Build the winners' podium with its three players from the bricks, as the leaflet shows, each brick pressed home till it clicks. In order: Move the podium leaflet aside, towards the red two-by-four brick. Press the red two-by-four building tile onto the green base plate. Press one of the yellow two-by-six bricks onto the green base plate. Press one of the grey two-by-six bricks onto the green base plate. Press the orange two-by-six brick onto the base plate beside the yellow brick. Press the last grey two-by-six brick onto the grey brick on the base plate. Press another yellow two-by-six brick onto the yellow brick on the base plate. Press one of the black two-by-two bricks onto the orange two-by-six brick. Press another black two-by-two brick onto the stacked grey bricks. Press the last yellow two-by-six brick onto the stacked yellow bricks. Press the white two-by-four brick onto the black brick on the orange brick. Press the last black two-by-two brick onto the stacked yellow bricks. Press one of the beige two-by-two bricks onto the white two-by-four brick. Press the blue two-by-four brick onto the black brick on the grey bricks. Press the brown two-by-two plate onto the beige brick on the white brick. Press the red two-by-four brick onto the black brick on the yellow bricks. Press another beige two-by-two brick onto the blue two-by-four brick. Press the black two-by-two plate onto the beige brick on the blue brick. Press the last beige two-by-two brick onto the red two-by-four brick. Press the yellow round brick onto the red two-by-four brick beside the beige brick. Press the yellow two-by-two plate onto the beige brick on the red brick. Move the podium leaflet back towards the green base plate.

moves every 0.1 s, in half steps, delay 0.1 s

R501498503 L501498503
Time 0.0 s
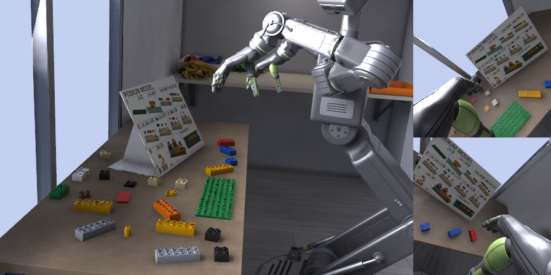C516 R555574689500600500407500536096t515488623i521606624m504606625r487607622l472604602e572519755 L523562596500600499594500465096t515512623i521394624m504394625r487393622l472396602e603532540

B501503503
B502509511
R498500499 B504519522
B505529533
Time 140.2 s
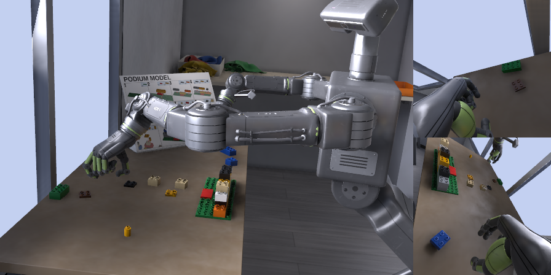C516 R516619669500600500425500434044t515517624i524577625m507577625r490540566l479539560e606571687 L437620553500600500592500540028t516483607i516423607m506456574r490460566l478461560e499566496

B503516460
B502513467
B502510475
B502507482
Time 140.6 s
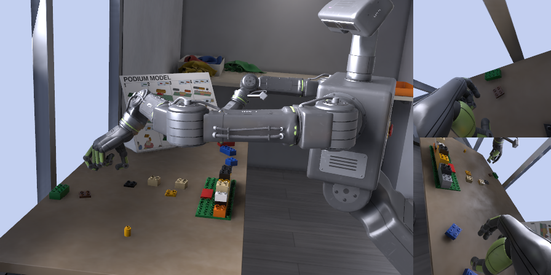C516 R525619672500600500419500442044t515517624i524577625m507577625r490540566l479539560e617571681 L435620565500600500595500531028t516483607i516423607m506456574r490460566l478461560e490566502

B501504490
hold
hold
R502500520 L489506496
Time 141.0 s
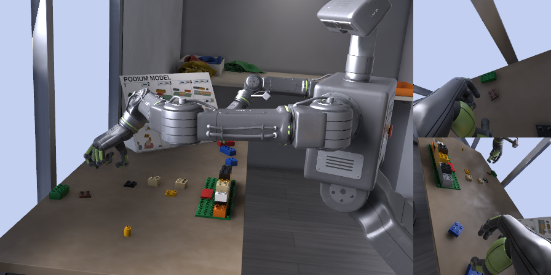C516 R527619673500600500418500443044t515517624i524577625m507577625r490540566l479539560e619571680 L435620567500600500596500529028t516483607i516423607m506456574r490460566l478461560e489566503

R501504542 L472520497
R499512556500502500500 L455532496
R500516559 L449538496
R501516544500502500500 L453538496
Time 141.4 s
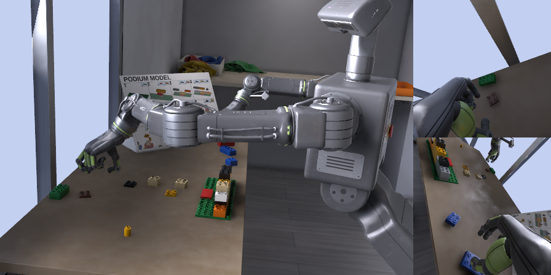C516 R527622684500600500417500444044t515517624i524577625m507577625r490540566l479539560e616573680 L426626566501600500596500529028t516483607i516423607m506456574r490460566l478461560e489569507

R500514525 L463534497
R501508509 L474524496501500503500
L487518496
hold
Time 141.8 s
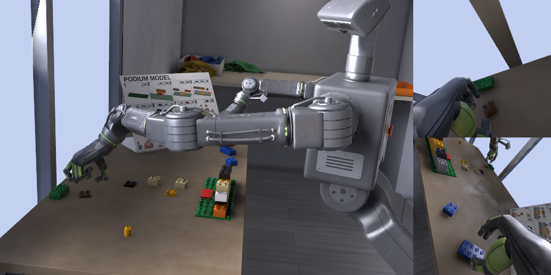C516 R527624688500600500417500444044t515517624i524577625m507577625r490540566l479539560e615573680 L420632566500600500596500529028t516483607i516423607m506456574r490460566l478461560e490572512

hold
L501498498
hold
hold
hold
R503496499
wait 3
